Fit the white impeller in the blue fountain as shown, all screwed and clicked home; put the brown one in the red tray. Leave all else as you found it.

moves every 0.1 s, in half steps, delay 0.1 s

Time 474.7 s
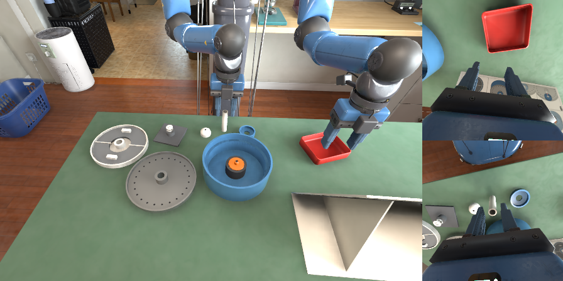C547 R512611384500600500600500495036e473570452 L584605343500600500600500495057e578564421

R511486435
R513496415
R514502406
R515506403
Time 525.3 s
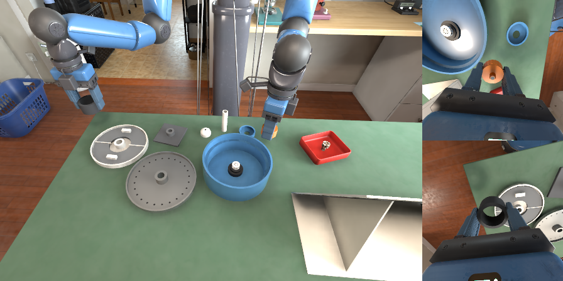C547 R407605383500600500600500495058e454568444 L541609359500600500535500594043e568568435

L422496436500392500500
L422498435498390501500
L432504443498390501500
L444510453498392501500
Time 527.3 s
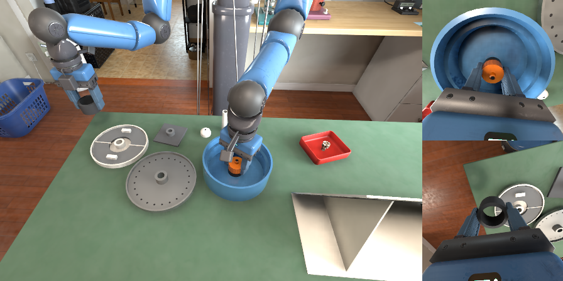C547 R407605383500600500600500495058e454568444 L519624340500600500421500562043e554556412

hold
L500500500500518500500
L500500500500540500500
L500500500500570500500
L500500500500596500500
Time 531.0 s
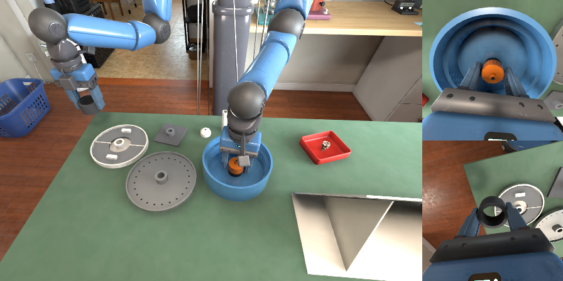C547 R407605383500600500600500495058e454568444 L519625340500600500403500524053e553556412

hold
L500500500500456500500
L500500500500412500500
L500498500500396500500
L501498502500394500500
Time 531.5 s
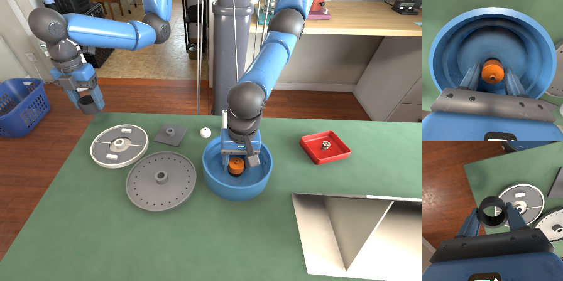C547 R407605383500600500600500495058e454568444 L519625340500600500402500482053e553556412

L501500502500394500500
L500500500500396500500
L500500500500396500500
L500500500500394500500
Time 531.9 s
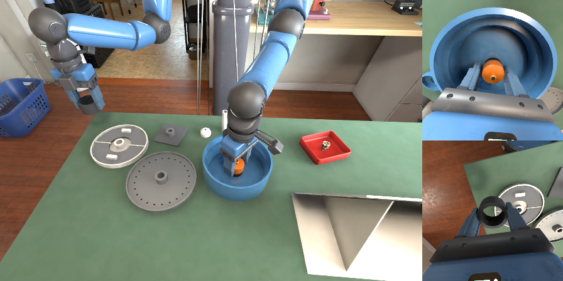C547 R407605383500600500600500495058e454568444 L519625340500600500437500423053e553556412

L500500500500394500500
L500498500500396500500
L500498500500396500500
L501500502500394500500
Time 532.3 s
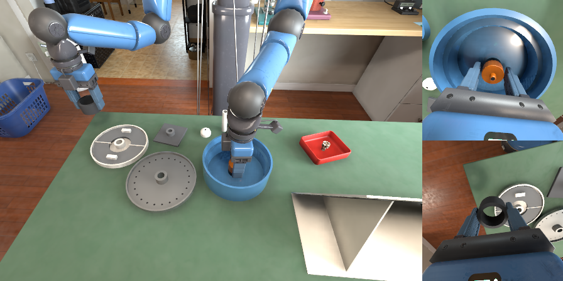C547 R407605383500600500600500495058e454568444 L519625340500600500511500401053e553556412

L500500500500394500500
L500500500501396502500
L500498500501396502500
L501500502502394499500
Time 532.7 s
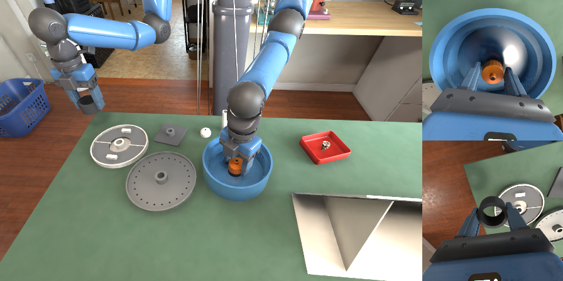C547 R407605383500600500600500495058e454568444 L519625340500600500579500439053e553556412

L500500500500394500500
L500498500500402500500
L501498502500440500500
L500500500500480500500
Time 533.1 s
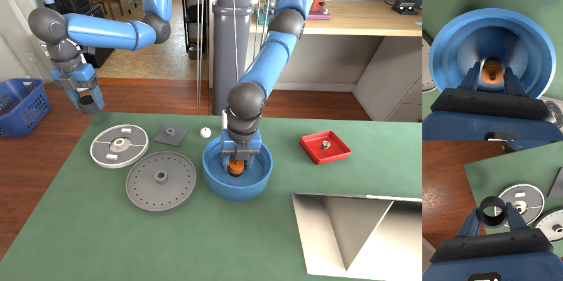C547 R407605383500600500600500495058e454568444 L519625340500600500598500518053e553556412

hold
L500498500500500500460
L500498500500500500460
L500500500500500500460
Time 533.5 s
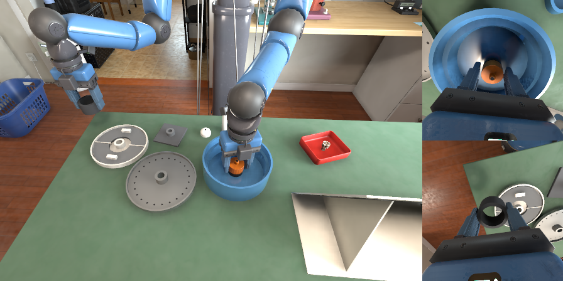C547 R407605383500600500600500495058e454568444 L519625340500600500598500521053e553556412

hold
L501500502500502500460
L501500502500502500490
L501500502500508500490
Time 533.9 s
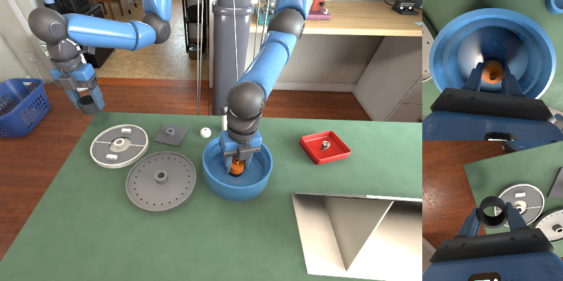C547 R407605383500600500600500495058e454568444 L519625340500600500598500521043e553556412

L501500502500546500490
L501500502500586500500
L501500502500606500500
L501500502500610500500
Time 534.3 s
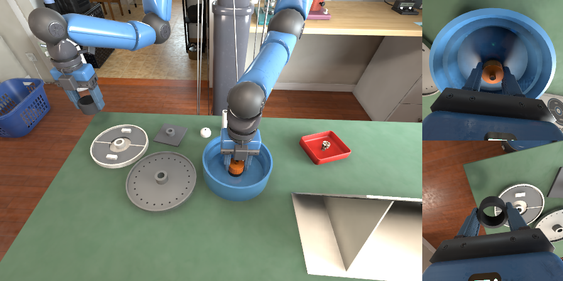C547 R407605383500600500600500495058e454568444 L519625340500600500599500487043e553556412

L501500502500610500500
L501500502500610500500
L501500502500610500500
L501500502500610500500
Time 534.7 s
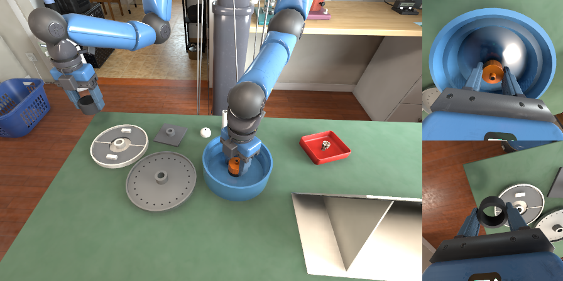C547 R407605383500600500600500495058e454568444 L519625340500600500557500418043e553556412

L501500502500610500500
L501500502500610500500
L501500502500610500500
L501500502500608500500
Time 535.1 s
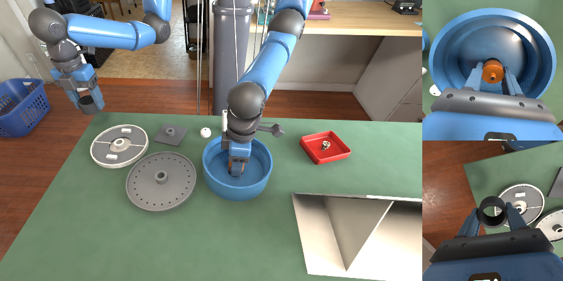C547 R407605383500600500600500495058e454568444 L519625340500600500467500406043e553556412

L501500502500610500500
L501500502500610500500
L501500502500610500500
L501500502500606500500
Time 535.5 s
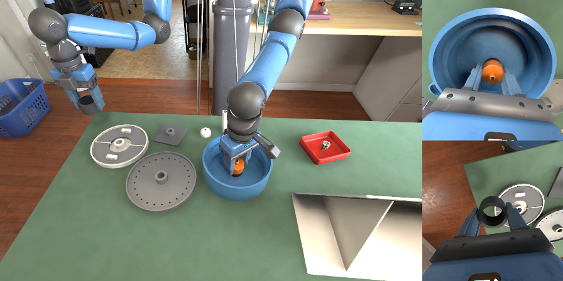C547 R407605383500600500600500495058e454568444 L519625340500600500413500451043e553556412

L501500502500592500500
L501500502500574500510
L501500502500542500500
hold
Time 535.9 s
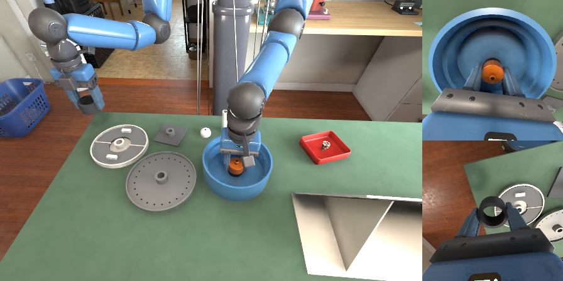C547 R407605383500600500600500495058e454568444 L519625340500600500402500519043e553556412

hold
hold
hold
hold
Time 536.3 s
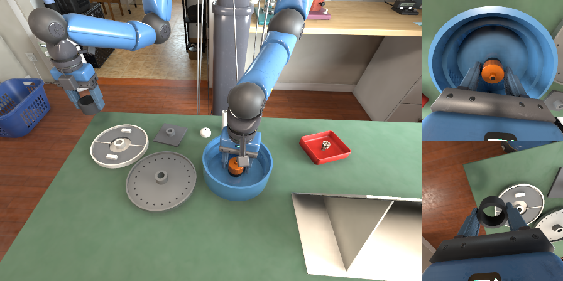C547 R407605383500600500600500495058e454568444 L519625340500600500403500524053e553556412

L500498500500500500500
hold
L500500500
hold
L500500500500492500500
L500498500500454500500
L500498500500412500500
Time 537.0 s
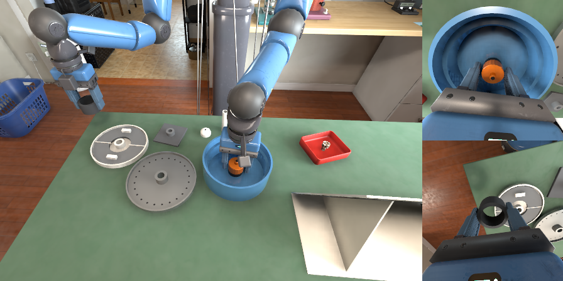C547 R407605383500600500600500495058e454568444 L519625340500600500402500517053e553556412

L500500500500394500500
L501500502500392500500
L500500500500390500500
L500500500500390500500
